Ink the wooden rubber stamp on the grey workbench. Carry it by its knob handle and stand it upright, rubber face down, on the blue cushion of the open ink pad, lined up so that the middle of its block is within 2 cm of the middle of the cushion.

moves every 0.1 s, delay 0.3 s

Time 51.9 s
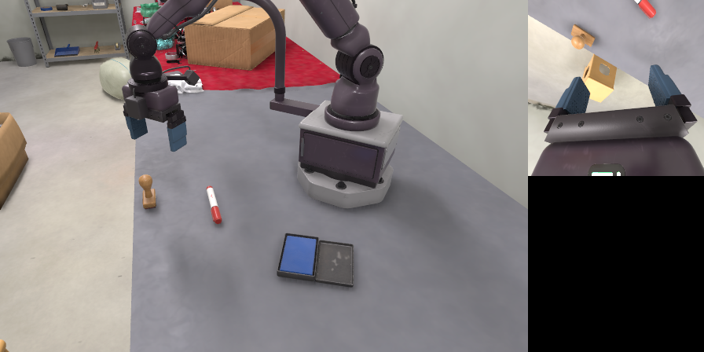C533 R452587416500600500587500451094e513500439

hold
R498502502
R495505505
R489510510
R483516516
R479523520
R476528523
R477531522
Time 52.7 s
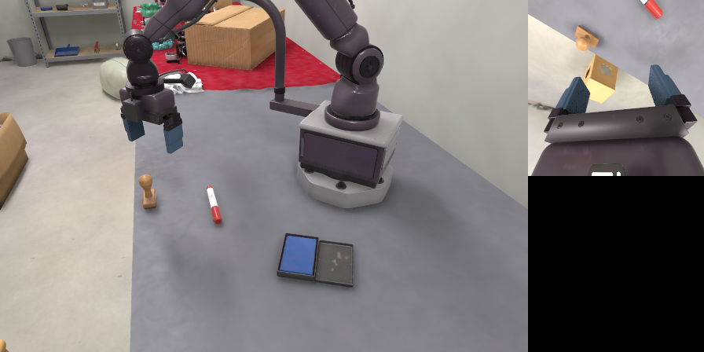C533 R446593421500600500587500451094e508503440

R480533519
R485531514
R490527510
R495520505
R498513502
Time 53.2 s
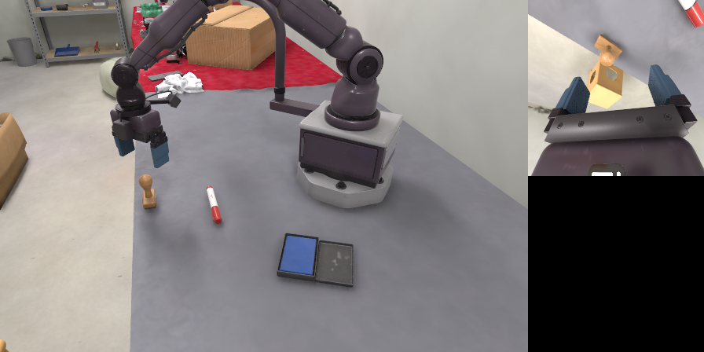C533 R436609432500600500587500451094e496516443

R499507500
hold
R500500500
hold
hold
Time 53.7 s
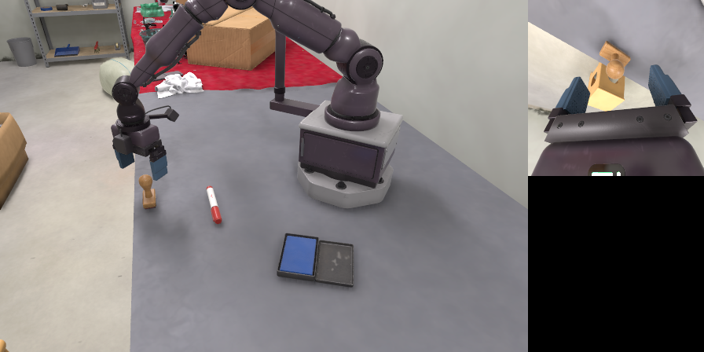C533 R435615432500600500587500451094e493520443

R500503500
R500507500
R500514500
R500521500
R500523500
R500520500
R499515500
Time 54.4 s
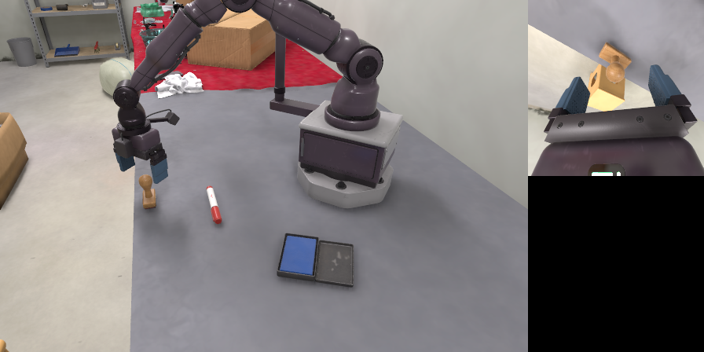C533 R435620432500600500587500451094e492524443

R499509500
R500505500
hold
hold
R500500500500500500460
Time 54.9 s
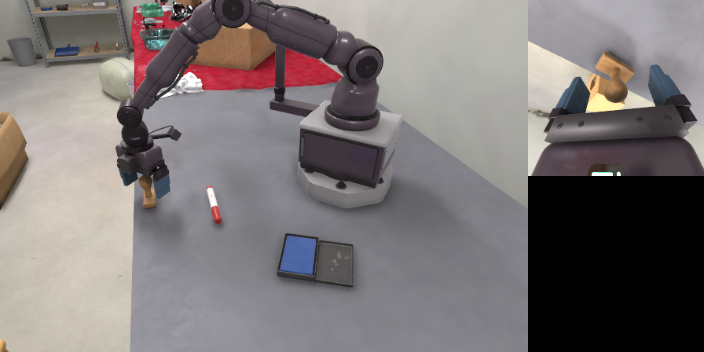C533 R435628432500600500587500451094e489529442

R500500500500500500460
R500500500500500500460
R500500500500500500460
R500500500500500500460
hold
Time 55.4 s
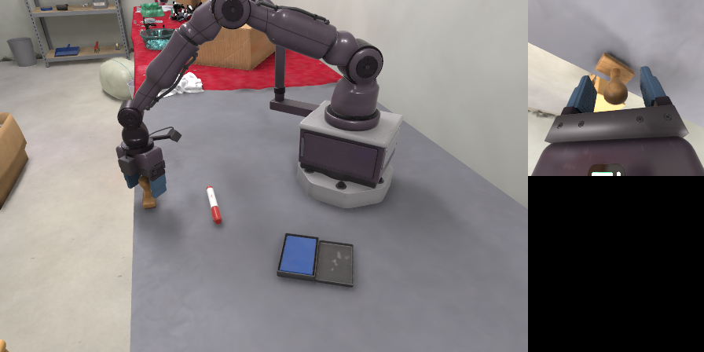C533 R435628432500600500587500451040e489529442

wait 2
R501494500
R503486499
R510477494500502500500
R520471489500504500500
R530471484500505500500
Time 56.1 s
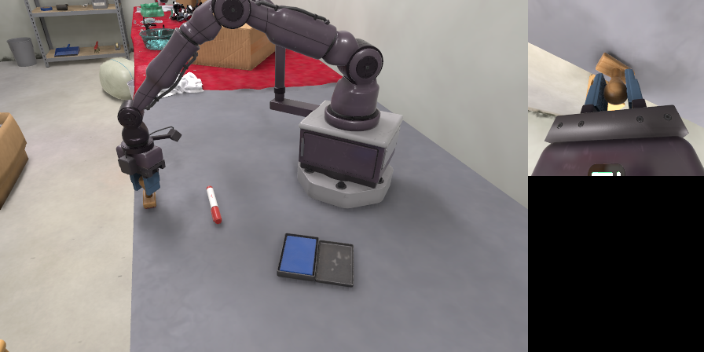C533 R435626432500600500587500451029e490526442

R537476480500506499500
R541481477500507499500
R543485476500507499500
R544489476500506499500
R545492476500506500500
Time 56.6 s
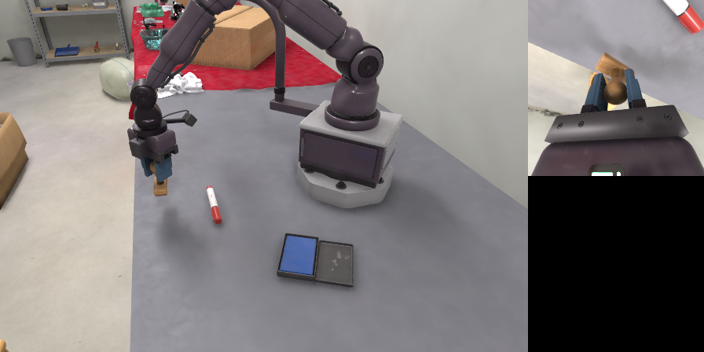C533 R449612424500600500582500443029e503509437

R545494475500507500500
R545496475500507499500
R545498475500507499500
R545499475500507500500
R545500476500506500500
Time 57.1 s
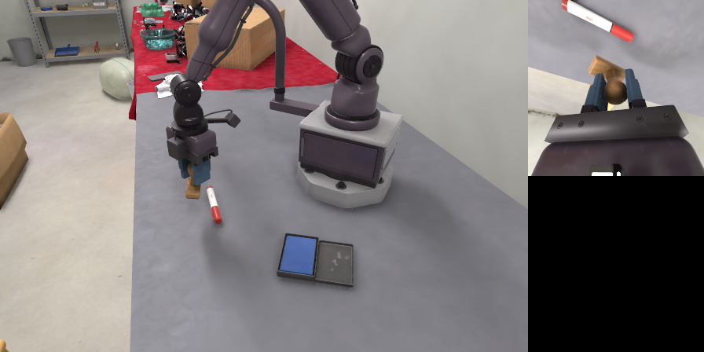C533 R474607411500600500574500433029e518499430

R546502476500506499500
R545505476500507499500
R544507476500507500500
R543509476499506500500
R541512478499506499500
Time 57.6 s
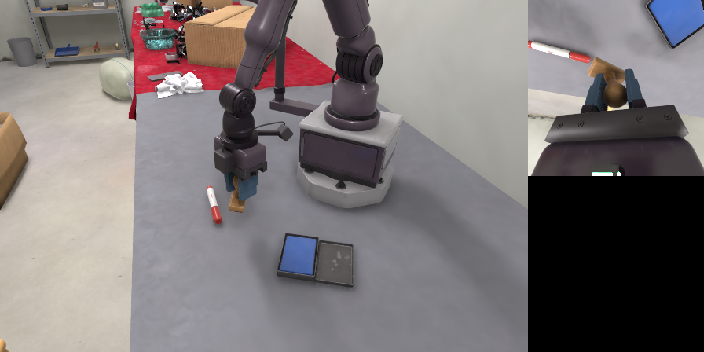C533 R499607397500600500565500424029e531496423

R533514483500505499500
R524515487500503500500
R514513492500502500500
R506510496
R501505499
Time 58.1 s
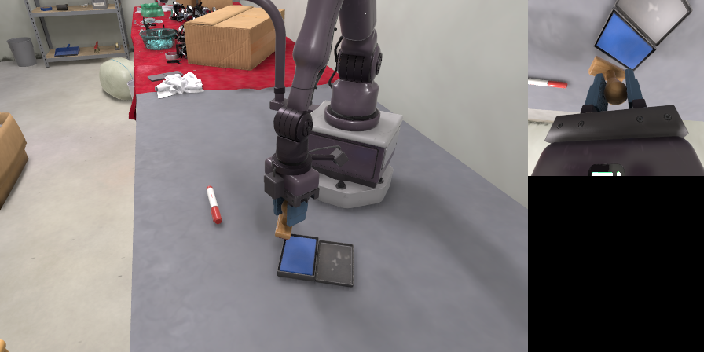C533 R520614386500600500557500418029e539499413

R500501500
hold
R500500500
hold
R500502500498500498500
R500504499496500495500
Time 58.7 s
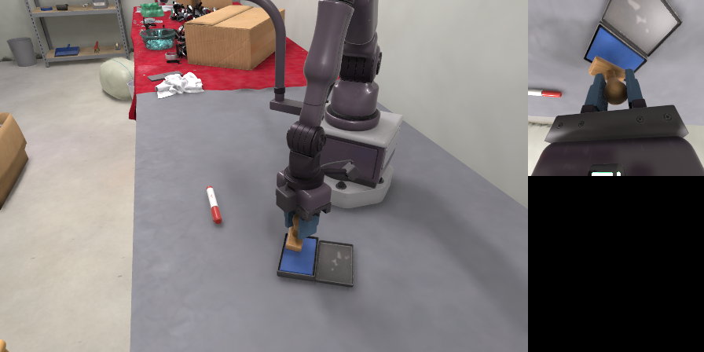C533 R522617384500600500555500417029e539501411

R501507499494500493500
R501508498492500492500
R501507499492500492500
R501506499493500493500
R501507499495500495500
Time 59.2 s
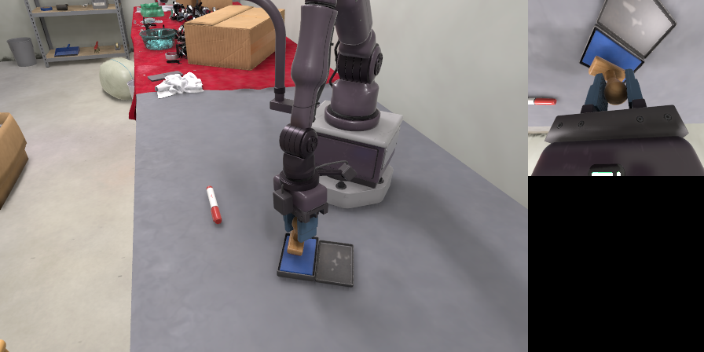C533 R522620384509599491555488417029e529502414

R501507499497500496500
R500506499
R500504500
R500502500
hold
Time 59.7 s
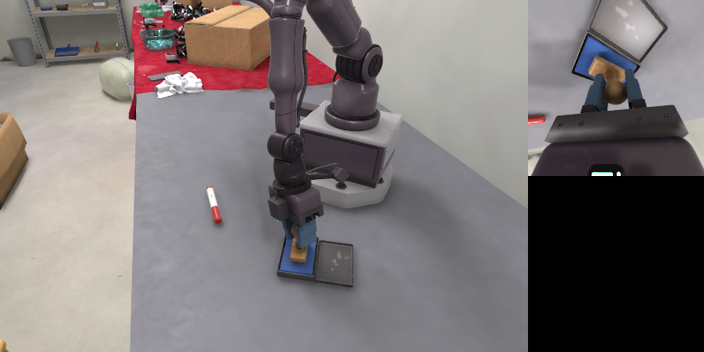C533 R523624383518597483553476419029e517507418

hold
R500502500500500500528
hold
hold
hold
R500498501501500500537
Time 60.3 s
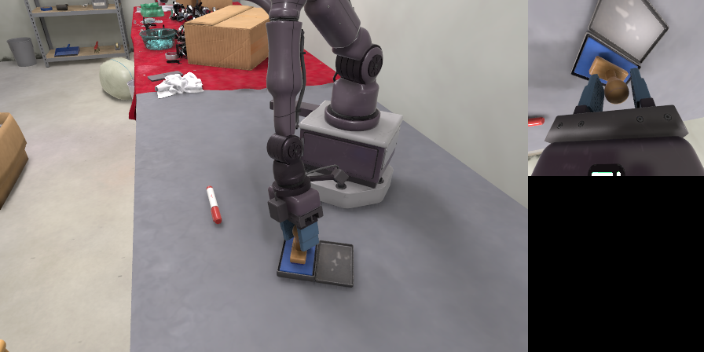C533 R523624383518597483553476419057e517507418

R499493501
R498485502500500500500
R496475503
R495467504
R496464505
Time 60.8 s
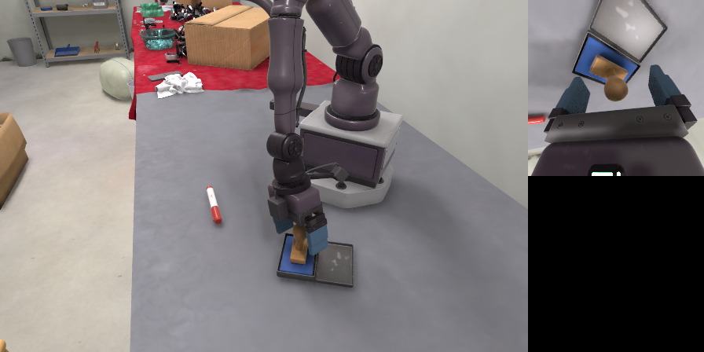C533 R522621384518597483553476419094e519504420

R496466504
R496471503
R497479502
R498487501
R499494501
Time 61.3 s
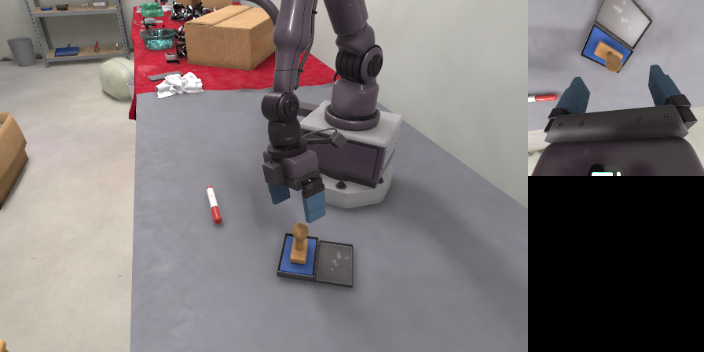C533 R520603386518597483553476419094e529493431

hold
R500500500
hold
hold
hold
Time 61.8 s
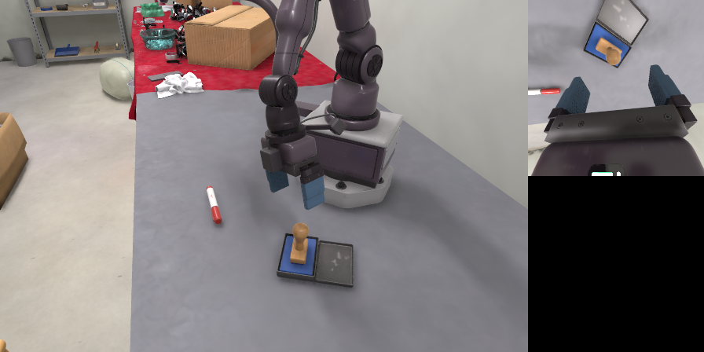C533 R520600386518597483553476419094e532491433

hold
hold
hold
hold
hold
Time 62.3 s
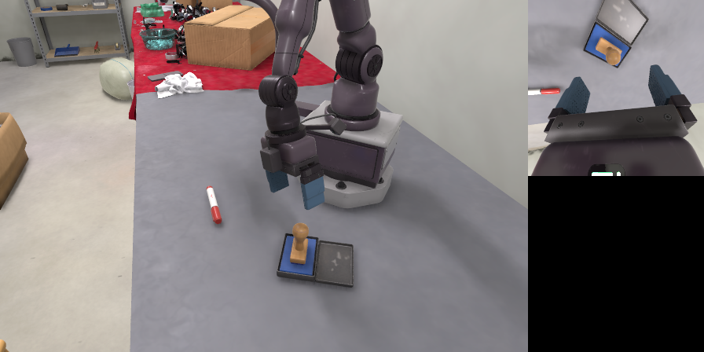C533 R520600386518597483553476419094e532491433

done
